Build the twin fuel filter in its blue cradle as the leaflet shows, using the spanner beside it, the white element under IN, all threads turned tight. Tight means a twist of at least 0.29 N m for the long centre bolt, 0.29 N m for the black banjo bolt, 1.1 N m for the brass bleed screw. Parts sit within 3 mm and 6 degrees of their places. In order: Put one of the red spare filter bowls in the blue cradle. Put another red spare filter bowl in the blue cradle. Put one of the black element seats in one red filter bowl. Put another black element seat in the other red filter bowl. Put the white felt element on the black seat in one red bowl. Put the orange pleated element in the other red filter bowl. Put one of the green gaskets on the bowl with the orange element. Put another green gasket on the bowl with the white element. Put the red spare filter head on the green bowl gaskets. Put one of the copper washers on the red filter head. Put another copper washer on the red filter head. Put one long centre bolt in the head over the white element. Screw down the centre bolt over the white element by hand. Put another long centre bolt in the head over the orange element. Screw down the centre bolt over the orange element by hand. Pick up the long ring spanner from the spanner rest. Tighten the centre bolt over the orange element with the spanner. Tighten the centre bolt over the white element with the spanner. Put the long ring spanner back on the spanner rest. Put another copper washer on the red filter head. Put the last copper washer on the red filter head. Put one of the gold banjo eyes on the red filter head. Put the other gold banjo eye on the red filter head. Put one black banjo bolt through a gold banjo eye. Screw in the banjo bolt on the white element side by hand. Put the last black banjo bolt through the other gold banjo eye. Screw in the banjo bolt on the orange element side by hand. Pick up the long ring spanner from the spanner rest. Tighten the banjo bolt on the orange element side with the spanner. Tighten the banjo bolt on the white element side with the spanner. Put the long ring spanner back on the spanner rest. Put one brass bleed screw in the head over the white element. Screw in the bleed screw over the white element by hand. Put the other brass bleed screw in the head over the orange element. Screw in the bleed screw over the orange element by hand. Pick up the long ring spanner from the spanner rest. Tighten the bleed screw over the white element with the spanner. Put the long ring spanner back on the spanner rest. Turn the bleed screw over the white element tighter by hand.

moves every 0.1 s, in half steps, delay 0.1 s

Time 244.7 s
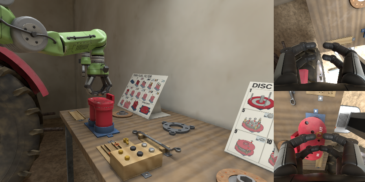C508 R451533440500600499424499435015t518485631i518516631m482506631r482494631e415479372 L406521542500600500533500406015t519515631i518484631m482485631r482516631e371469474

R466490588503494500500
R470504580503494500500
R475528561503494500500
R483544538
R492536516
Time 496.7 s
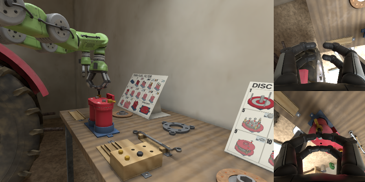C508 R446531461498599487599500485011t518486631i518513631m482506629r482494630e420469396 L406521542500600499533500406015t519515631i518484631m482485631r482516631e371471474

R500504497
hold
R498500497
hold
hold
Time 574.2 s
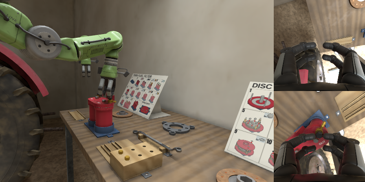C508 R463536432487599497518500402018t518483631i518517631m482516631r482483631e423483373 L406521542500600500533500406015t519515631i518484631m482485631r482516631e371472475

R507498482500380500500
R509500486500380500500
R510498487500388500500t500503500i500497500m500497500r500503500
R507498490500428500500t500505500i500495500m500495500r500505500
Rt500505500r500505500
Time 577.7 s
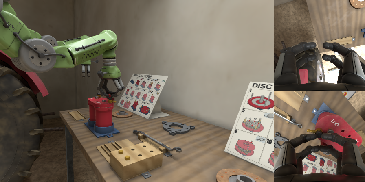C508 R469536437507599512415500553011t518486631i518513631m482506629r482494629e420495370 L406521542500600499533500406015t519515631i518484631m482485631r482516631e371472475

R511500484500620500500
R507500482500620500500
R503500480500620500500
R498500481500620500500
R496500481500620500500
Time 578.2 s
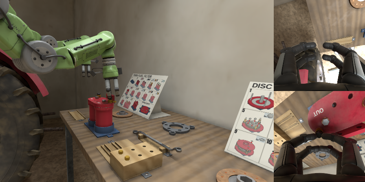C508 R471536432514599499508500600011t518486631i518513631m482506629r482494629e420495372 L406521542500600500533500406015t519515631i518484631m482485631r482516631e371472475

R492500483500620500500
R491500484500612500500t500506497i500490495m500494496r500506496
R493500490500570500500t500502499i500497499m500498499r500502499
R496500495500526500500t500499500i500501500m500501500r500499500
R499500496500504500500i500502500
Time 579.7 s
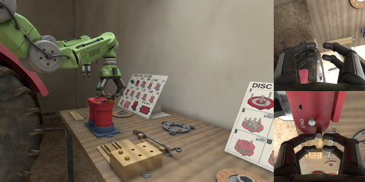C508 R470536429508599489581500559017t518483631i518517631m482517631r482483631e422494375 L406521542500600499533500406015t519515631i518484631m482485631r482516631e371472475

R508498507500404500500
R507498510500382500500
R504500512502380499500
R501498514502380499500
R498498514500380500500
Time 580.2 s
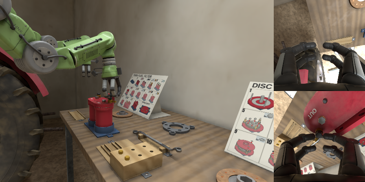C508 R471536433514599501495500600017t518483631i518517631m482517631r482483631e420495371 L406521542500600499533500406015t519515631i518484631m482485631r482516631e371472475

R494498512500380500500
R490500510500380500500
R487500510500382500500
R485498506501380502500
R484498502501380502500
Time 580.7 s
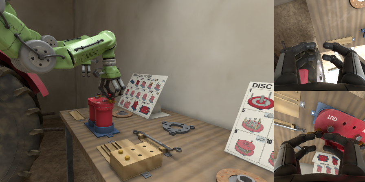C508 R469536437506599512409500541017t518483631i518517631m482517631r482483631e420495370 L406521542500600499533500406015t519515631i518484631m482485631r482516631e371472475

R484498499502380499500
R482500496502380499500
R484500492500380500500
R486498488500382500500
R488498487500380500500
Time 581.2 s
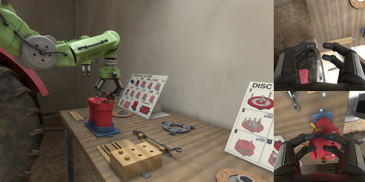C508 R464536436492599511421500439017t518483631i518517631m482517631r482483631e422491370 L406521542500600499533500406015t519515631i518484631m482485631r482516631e371472475

R490498483500380500500
R491498482500380500500
R496498481500380500500
R501498482500380500500
R504498482500380500500
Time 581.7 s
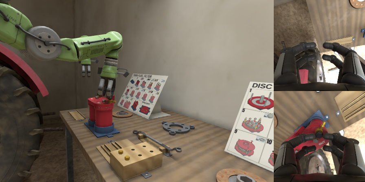C508 R463536432487599497518500402017t518483631i518517631m482517631r482483631e424484373 L406521542500600500533500406015t519515631i518484631m482485631r482516631e371472475

R507500482500380500500
R508500484500380500500
R510498487500388500500t500503500i500497500m500497500r500503500
R508498491500428500500t500505500i500495500m500495500r500505500
R504498495500472500500t500505500i500495500m500495500r500505500
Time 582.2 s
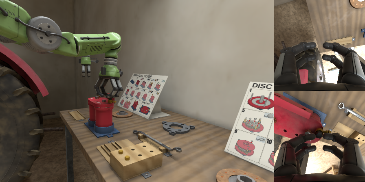C508 R465536429494599487591500458013t518486631i518515631m482515631r482485631e423478374 L406521542500600499533500406015t519515631i518484631m482485631r482516631e371472475

R500498497t500499500i500495500m500495500r500505500
Ri500500499m500495500r500505500e501492502 Le501502502
Rm500495500r500505500
Rm500495500r500505500
Rt500501500i500499500m500499500r500501500
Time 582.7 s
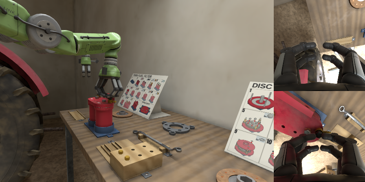C508 R465536429495599487592500460012t518485631i518513630m482507631r482493631e423477374 L406521542500600499533500406015t519515631i518484631m482485631r482516631e371472475

Rt500504498i500494498m500496497r500504497
Rt500506498i500492497m500494496r500506496
hold
Rt500506498i500491496m500494497r500506497
Rt500506497i500490495m500493497r500507497
Rt500507496i500489494m500493496r500507496
Ri500488493m500492495r500508495
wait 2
R493500500500548500500
R488500504500598500500
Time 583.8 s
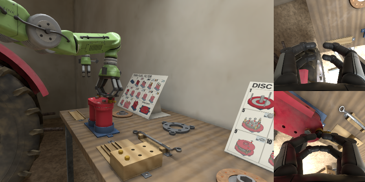C508 R465536429493599488586500449011t518486631i518513631m482506630r482494630e423477374 L406521542500600500533500406015t519515631i518484631m482485631r482516631e371472475

R487500510500618500500
R491500512500620500500
R494500512500620500500
R498500514500620500500
R501500514500620500500
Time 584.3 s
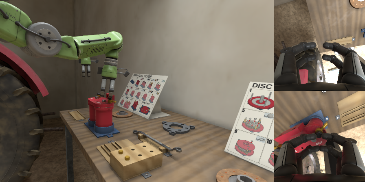C508 R462536433486599500495500400011t518486631i518513631m482506630r482494630e423484372 L406521542500600500533500406015t519515631i518484631m482485631r482516631e371472475

R505500514502620499500
R508500511502620499500
R510500510500620500500
R513500508501620502500
R515500504501620502500
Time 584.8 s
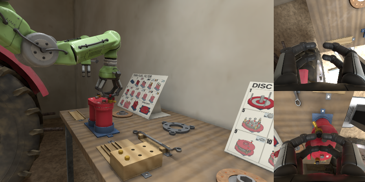C508 R465536437494599513409500459011t518486631i518513631m482506630r482494630e421491370 L406521542500600499533500406015t519515631i518484631m482485631r482516631e371472475

R516500501500620500500
R516500498500620500500
R515500494500620500500
R514500489500620500500
R512500486500620500500
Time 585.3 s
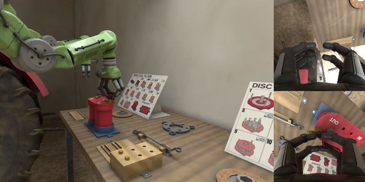C508 R470536436508599511421500562011t518486631i518513631m482506630r482494630e420495369 L406521542500600500533500406015t519515631i518484631m482485631r482516631e371472475

R511500484500620500500
R507500482500620500500
R503500480500620500500
R500500480500620500500
R496500481500620500500
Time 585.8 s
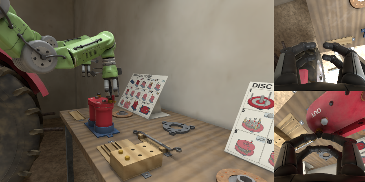C508 R471536432513599498518500598011t518486631i518513631m482506630r482494630e420495372 L406521542500600500533500406015t519515631i518484631m482485631r482516631e371472475

R492500483500620500500
R491500484500612500500t500506497i500490495m500494496r500507496
R494500489500570500500t500502499i500496498m500498499r500502499
R498500494500526500500t500499500i500501500m500501500r500499500
Rt500498500i500502500m500501500
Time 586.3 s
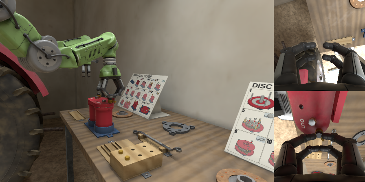C508 R470536429508599489581500559011t518486631i518513631m482506630r482494630e422494374 L406521542500600499533500406015t519515631i518484631m482485631r482516631e371472475

Rt500498500i500503500m500502500r500498500
Rt500497500i500503500m500502500r500498500
Rt500496500i500505500m500508500r500492500
Rt500499500i500502500m500508501r500492501
hold
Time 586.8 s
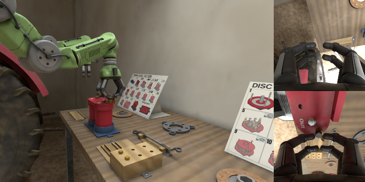C508 R470536429508599489581500559020t518482631i518518631m482513630r482487630e422494374 L406521542500600500533500406015t519515631i518484631m482485631r482516631e371472475

hold
Rm500502500r500498500
hold
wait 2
R502498503500452500500
R506498508500404500500
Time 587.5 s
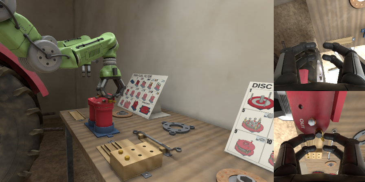C508 R470536430509599490573500569019t518483631i518517631m482517631r482483631e422494374 L406521542500600499533500406015t519515631i518484631m482485631r482516631e371472475

R506498511500382500500
R504500512500380500500
R502500513502380499500
R500498513502380499500
R494498512500380500500
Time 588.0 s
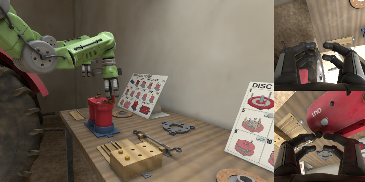C508 R471536434513599505463500593019t518483631i518517631m482517631r482483631e420495371 L406521542500600499533500406015t519515631i518484631m482485631r482516631e371472475

R491498512500380500500
R487500510500382500500
R485498506500382500500
R484500502501380502500
R483498500501380502500
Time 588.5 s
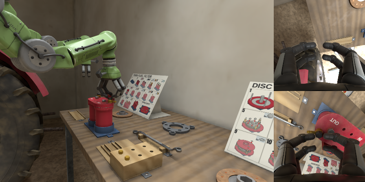C508 R468536437503599513402500521019t518483631i518517631m482517631r482483631e420494369 L406521542500600499533500406015t519515631i518484631m482485631r482516631e371472475

R482498496500380500500
R484498492502380499500
R486498488500380500500
R486498485500380500500
R490498483501380502500
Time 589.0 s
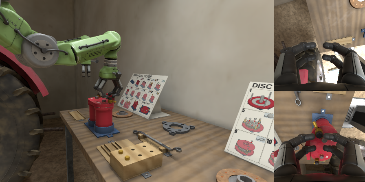C508 R464536435490599509436500423019t518483631i518517631m482517631r482483631e422489371 L406521542500600499533500406015t519515631i518484631m482485631r482516631e371472475

R491500482501380502500
R496498481500380500500
R498498481500380500500
R504498482500380500500
R507500482500380500500
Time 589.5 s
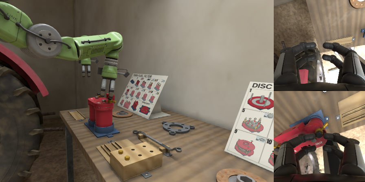C508 R463536431487599494539500408019t518483631i518517631m482517631r482483631e424482373 L406521542500600499533500406015t519515631i518484631m482485631r482516631e371472475

R511500484502380499500
R510498487502388499500t500504500i500497500m500497500r500503500
R508498491500430500500t500506500i500494500m500495500r500505500
R502498493500474500500r500505500
R500498497500496500500t500499500i500494500m500495500r500505500
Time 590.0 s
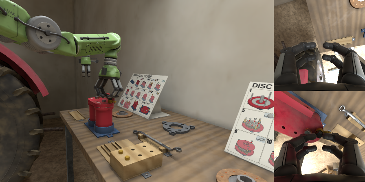C508 R465536429495599488592500460011t518486632i518514631m482513631r482487631e423478374 L405521542500600499533500406015t519515631i518484631m482485631r482516631e371472475

Ri500499499m500495500r500505500
Rm500495500r500505500
Rm500495500r500505500
Rm500495500r500505500
Rt500503498i500496498m500497498r500503498
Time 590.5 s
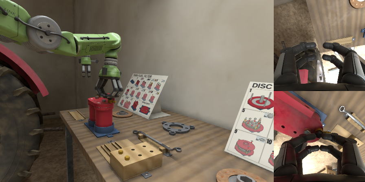C508 R465536429494599487591500460012t518485631i518513631m482507631r482493631e423478374 L406521542500600499533500406015t519515631i518484631m482485631r482516631e371472475

Rt500505497i500494497m500496496r500504496
Rt500506498i500492497m500495496r500505496
Ri500491497m500495497r500506497
Rt500506498i500490496m500494497r500506497
Rt500506497i500489495m500493497
Rt500507496i500488494m500492496r500507496
R498500497500508500500i500487493m500492495r500508495
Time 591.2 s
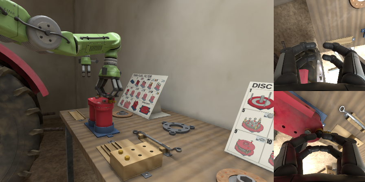C508 R465536429495599487591500460011t518486631i518513631m482506630r482494630e423478374 L406521542500600500533500406015t519515631i518484631m482485631r482516631e371472475

R493500500500546500500
R489502506500588500500
R489502508500612500500
R490500510500616500500
R494500512500616500500
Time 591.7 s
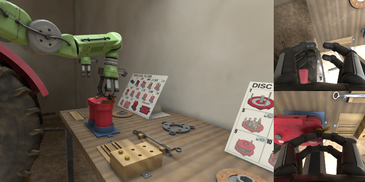C508 R463536431488599494540500408011t518486631i518513631m482506630r482494630e423482373 L405521542500600500533500406015t519515631i518484631m482485631r482516631e371472475

R497502512500616500500
R501500514500616500500
R504500512501616502500
R507500512501616502500
R510502510500616500500
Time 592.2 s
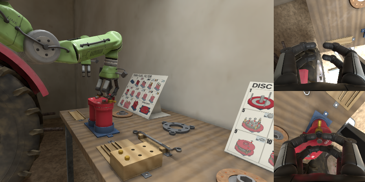C508 R463536435489599508440500420011t518486631i518513632m482506630r482494630e423489371 L406521542500600500533500406015t519515631i518484631m482485631r482516631e371472475

R513502508500616500500
R514502505500616500500
R516500501500616500500
R516500498500616500500
R516502495500616500500
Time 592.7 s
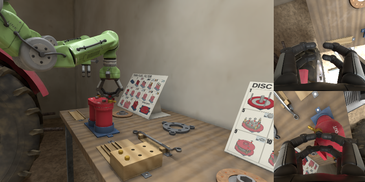C508 R467536437502599514401500512011t518486631i518513631m482506630r482494630e421494369 L406521542500600499533500406015t519515631i518484631m482485631r482516631e371472475

R516500491500616500500
R513500488500616500500
R512502486500616500500
R508500484499616498500
R506500481499616498500
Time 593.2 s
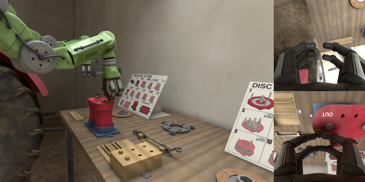C508 R471536435513599505462500593011t518486631i518513632m482506630r482494630e420495371 L406521542500600500533500406015t519515631i518484631m482485631r482516631e371472475

R503502480500616500500
R498502481500616500500
R496500481500616500500
R492502483500616500500
R488502484500616500500
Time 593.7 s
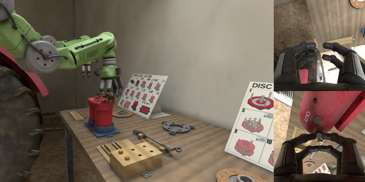C508 R471536430511599492562500579011t518486631i518513631m482506630r482494630e421495374 L406521542500600500533500406015t519515631i518484631m482485631r482516631e371472475

R488500487500608500500
R491500492500568500500
R496500495500526500500
hold
hold
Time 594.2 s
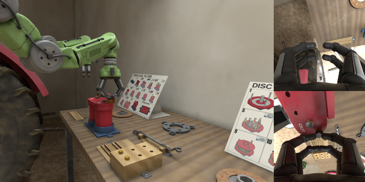C508 R469536429505599488593500537011t518486631i518513631m482506630r482494630e423494375 L406521542500600500533500406015t519515631i518484631m482485631r482516631e371472475

Rt500506497i500490495m500493496r500507496
Rt500502499i500496499m500498499r500502499
Rt500499500i500501500m500501500r500499500
Rt500498500
Rt500497500i500503500m500502500r500498500
Rt500497500i500504500m500502500r500498500
Rt500495500i500506500m500507500r500493500
Rt500498499i500504499m500509500r500490500
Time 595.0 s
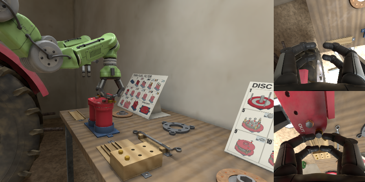C508 R469537429505599487593500538018t518482631i518516631m482509630r482491630e423494375 L406521542500600499533500406015t519515631i518484631m482485631r482516631e371472475

Ri500502499m500508500
Rt500501500
Rt500501500m500503501
R499492496
R499484496
